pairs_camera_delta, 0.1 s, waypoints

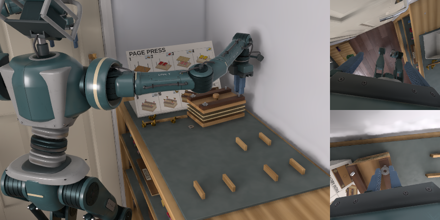R 313 -86 1490, 4 90 43, 43 38 -82, 22. L -456 -295 1594, 4 90 43, 96 8 -27, 110. Base. Camera 708, -4 -90 -43

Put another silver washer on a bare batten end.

R: position x=+2 y=+8 z=+6 grip=-5 | L: position x=+0 y=+0 z=+0 | base forward=+0 left=+0 turn_left=+0.0
